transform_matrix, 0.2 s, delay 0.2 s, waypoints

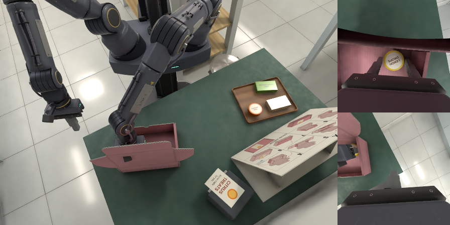R 442 -346 162, 26 -1 -97, -3 -100 0, 0. L 551 -154 30, 26 -1 -97, -3 -100 0, 64. Base. Camera 835 21 886, -48 -2 -87, 11 99 -8
right matrix: 0.966 -0.029 0.256 0.442 -0.027 -1.000 -0.010 -0.346 0.257 0.003 -0.967 0.162; gripper: 0.000
left matrix: 0.966 -0.027 0.257 0.551 -0.025 -1.000 -0.010 -0.154 0.257 0.003 -0.966 0.030; gripper: 0.064
base: 0.000 0.000 0.000

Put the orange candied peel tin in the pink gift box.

right matrix: 0.969 -0.029 0.247 0.442 -0.027 -1.000 -0.012 -0.345 0.247 0.005 -0.969 0.162
left matrix: 0.965 -0.038 0.259 0.547 -0.037 -0.999 -0.012 -0.151 0.259 0.002 -0.966 0.097
